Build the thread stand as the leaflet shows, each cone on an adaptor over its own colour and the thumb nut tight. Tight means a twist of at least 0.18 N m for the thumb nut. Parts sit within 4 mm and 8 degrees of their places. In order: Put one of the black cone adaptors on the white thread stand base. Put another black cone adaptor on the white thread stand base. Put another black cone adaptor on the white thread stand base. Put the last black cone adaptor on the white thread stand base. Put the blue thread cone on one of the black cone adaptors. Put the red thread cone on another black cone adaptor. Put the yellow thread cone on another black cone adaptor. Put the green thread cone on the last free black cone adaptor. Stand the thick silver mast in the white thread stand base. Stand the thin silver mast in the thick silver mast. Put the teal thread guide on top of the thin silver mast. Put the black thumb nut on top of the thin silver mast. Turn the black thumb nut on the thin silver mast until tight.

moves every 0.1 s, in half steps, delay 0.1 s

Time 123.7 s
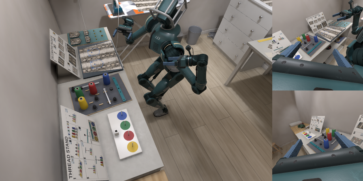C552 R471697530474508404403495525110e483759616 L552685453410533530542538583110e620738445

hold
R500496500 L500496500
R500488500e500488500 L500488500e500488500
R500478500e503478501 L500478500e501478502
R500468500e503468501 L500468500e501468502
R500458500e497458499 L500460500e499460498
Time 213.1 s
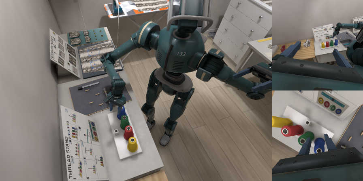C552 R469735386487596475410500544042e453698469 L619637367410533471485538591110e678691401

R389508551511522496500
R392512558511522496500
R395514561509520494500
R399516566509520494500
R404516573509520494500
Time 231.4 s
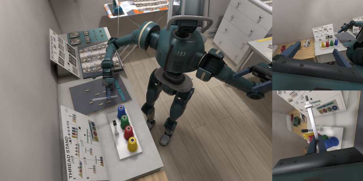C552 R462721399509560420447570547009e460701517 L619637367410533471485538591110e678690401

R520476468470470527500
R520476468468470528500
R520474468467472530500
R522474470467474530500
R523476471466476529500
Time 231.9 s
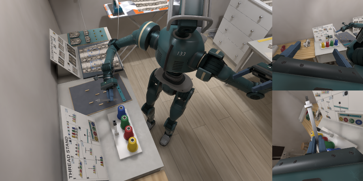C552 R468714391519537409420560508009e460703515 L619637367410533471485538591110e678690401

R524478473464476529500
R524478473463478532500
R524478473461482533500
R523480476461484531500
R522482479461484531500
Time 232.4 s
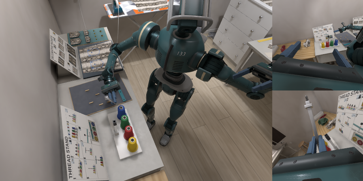C552 R473709384528514405409534478009e463709511 L619637367410533471485538591110e678690401

R520484481461488531500
R519488484464492527500
R513494489471494520500
R508496493482496514500
R505500496492498507500
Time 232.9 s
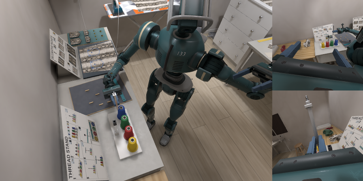C552 R478706379536492407407503464009e478724501 L619637367410533471485538591110e678690401

hold
R500500500
hold
hold
R498500490
R496500478
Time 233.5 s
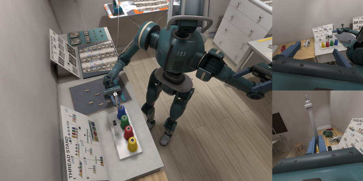C552 R478706378537491407407501463009e479726499 L619637367410533471485538591110e678690401

R493500462
R490500448
R490500442
R490502444501502502500
R492510458
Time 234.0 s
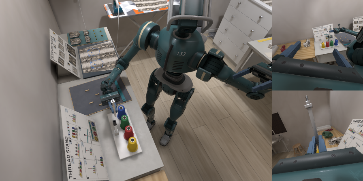C552 R476706366537491408407500463009e477726488 L619637367410533471485538591110e678690401

R494518474
R497520488
R499518496
R498516501
R498514501
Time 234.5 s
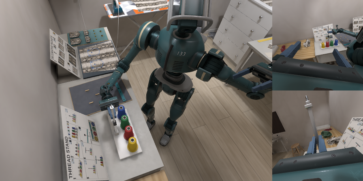C552 R475711361536491407407500464009e478726482 L619637367410533471485538591110e678690401

R500510500
R500506500
R500504500
hold
hold
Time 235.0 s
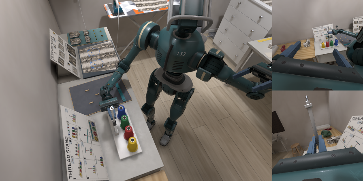C552 R475713361536491407407500464009e480727482 L619637367410533471485538591110e678690401

hold
R500506500
R500512500
R502518499502500499500
R502524499
R502524499
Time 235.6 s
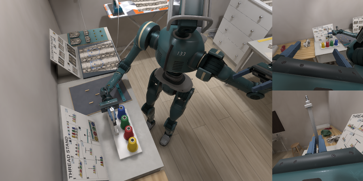C552 R475716361536492407407500464009e480727482 L619637367410533471485538591110e678690401

R500518500
R498512501
R500506500
R500502500
hold
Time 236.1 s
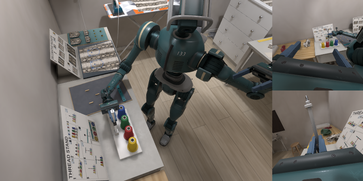C552 R475720361536492407407500464009e482728481 L619637367410533471485538591110e678690401

hold
R500500500500500500517
hold
hold
hold
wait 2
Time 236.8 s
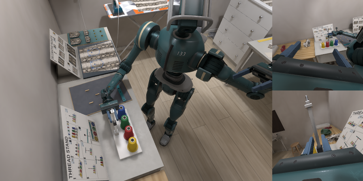C552 R475720361536492407407500464026e482728481 L619637367410533471485538591110e678690401

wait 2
R496502510
R490502523
R480506542503500501500
R471510561504500505500
R457516582511504511500
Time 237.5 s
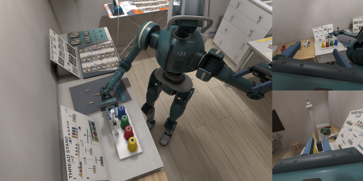C552 R472721368536494407407500464026e482728486 L619637367410533471485538591110e678690401

R447520594517506517520
R444524604523506521500
R447528609526508522500
R452528612528508521500e483442604
R460530615530506521500e490436599
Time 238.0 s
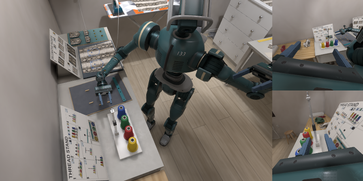C552 R458727396529518406405490469046e474719512 L619637367410533471485538591110e678690401

R469532618531504518500
R475534622531502518500
R484536623532502515500
R495538623534500515500
R504540623535498512500
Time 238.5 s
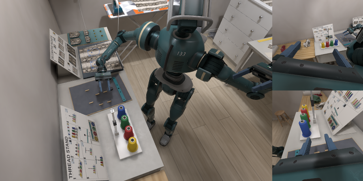C552 R451737433520553417407483467046e477694542 L619637367410533471485538591110e678691401

R513544624536498509500e553458557
R525550622539498506500e573494542
R534554618539496502500e585524529
R537560604538496498500e579536514
R538562584535494497500e564540503
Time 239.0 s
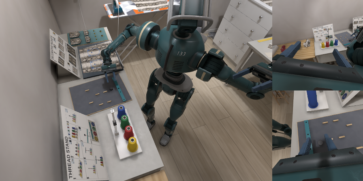C552 R457748463520576439409491460046e492692552 L619637367410533471485538591110e678691401

R528550555525496497500e543534494
R518536529514498497500e521520494
R509520512
hold
R500500500502500499500
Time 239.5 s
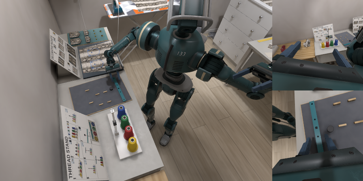C552 R463758473523584452410499456046e502698552 L619637367410533471485538591110e678690401

R500500500
hold
R502502499
R506514493
R509528484499502498500
